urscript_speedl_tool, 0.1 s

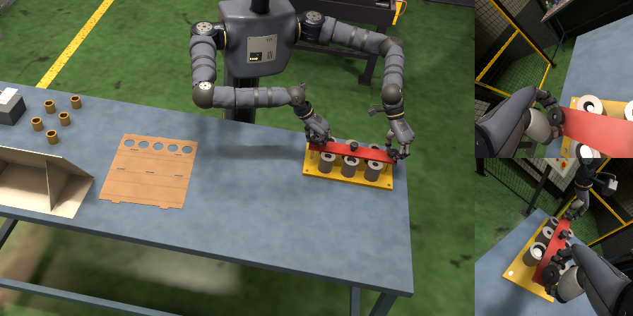R 359 1253 1312, -1 100 0, 97 1 -22, 30, tips 12 23 124, 25 70 125, 5 68 125, -10 41 60, -21 40 54. L 644 1252 1259, 0 100 0, -51 0 86, 31, tips 16 -24 124, 25 -70 125, 5 -70 125, -10 -41 60, -21 -40 55. Base. Camera 1371, 4 72 69, 100 -5 0

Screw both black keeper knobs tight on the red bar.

speedl(in_tool([0.000, -0.005, -0.001, 0.01, 0.01, 1.54]), a=5) # right
rq_move(214) # right
set_thumb([0.000, 0.000, 0.000]) # right
set_index([0.000, 0.000, 0.000]) # right
set_middle([0.000, 0.000, 0.000]) # right
set_ring([0.001, 0.009, -0.016]) # right
set_little([-0.002, 0.010, -0.019]) # right
speedl(in_tool([0.000, 0.000, 0.000, 0.00, 0.00, 1.54]), a=5) # left
rq_move(211) # left
set_thumb([0.000, 0.000, 0.000]) # left
set_index([0.000, 0.000, 0.000]) # left
set_middle([0.000, 0.000, 0.000]) # left
set_ring([0.000, -0.009, -0.016]) # left
set_little([-0.004, -0.010, -0.019]) # left
set_base([0.000, 0.000, 0.00])
